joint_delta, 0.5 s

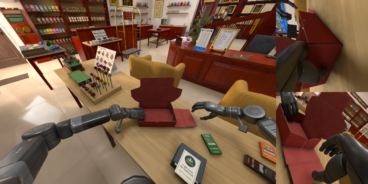R joints 13 67 -11 90 122 -54 -66, 465 -367 916, 26 35 -90, 55 71 43, 52, tips 15 13 125, 21 80 126, 4 80 125, -13 81 121, -28 82 109. L joints 57 34 -78 98 58 -31 -49, 507 7 830, 62 -14 -77, 15 99 -6, 3, tips 14 -39 123, 21 -58 125, 4 -57 124, -13 -56 122, -27 -56 109. Torso joints 298. Base. Head 2 38. Camera 96 0 1399, 77 2 -64, 3 -100 0

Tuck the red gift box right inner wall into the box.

R659338471130561165197501t500500500i500500500m500500500r500500500l500500500 L492516499496554558461497t503473487i499519492m501508496r500503499l500500500
